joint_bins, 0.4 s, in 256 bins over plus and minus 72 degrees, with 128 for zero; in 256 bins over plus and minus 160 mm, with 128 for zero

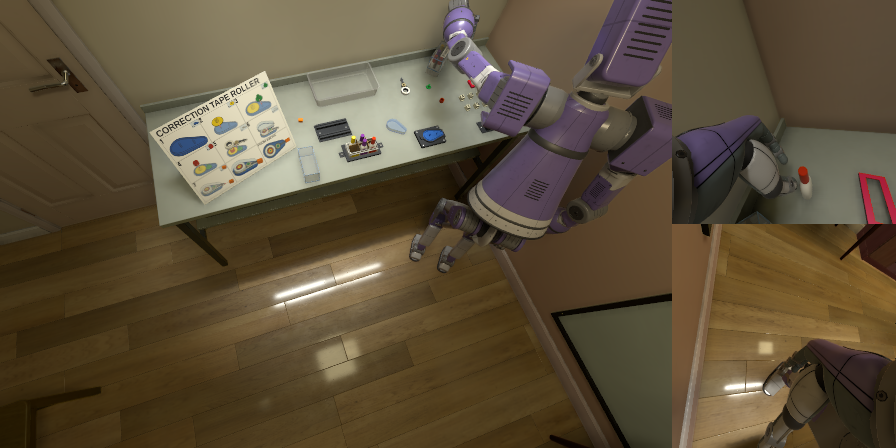R joints 11 20 -41 39 -131 23 -8, 76 -242 410, 48 19 -86, -87 -1 -49, 96, tips 15 -12 123, 21 106 124, 4 106 125, -13 107 122. L joints 86 31 -25 33 70 -69 -28, 667 329 916, -9 -32 -94, -97 26 1, 12, tips 15 -28 125, 15 -65 125, 7 -44 74, -10 -40 66. Torso joints 447. Base. Camera -809 437 1917, 36 10 -93, 38 -92 5

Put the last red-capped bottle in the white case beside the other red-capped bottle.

128 128 128 128 128 128 128 255 128 128 128 128 128 128 128 128 128 128 128 128 127 127 128 127 128 130 127 31 128 128 128 128 128 128 128 128 128 128 128 128 128 128 128 128
